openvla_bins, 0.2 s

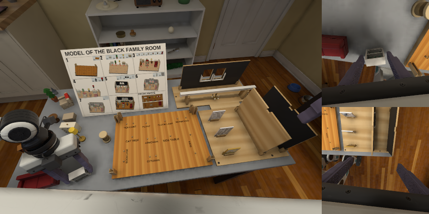R 418 23 327, 0 59 81, 100 -1 1, 128. L -292 237 480, 12 75 65, 88 -38 28, 66. Base. Head 2 54. Camera 566, 0 -59 -81

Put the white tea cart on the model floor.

128 128 128 128 128 128 255 128 130 129 128 128 128 132 128 128 128 128 128
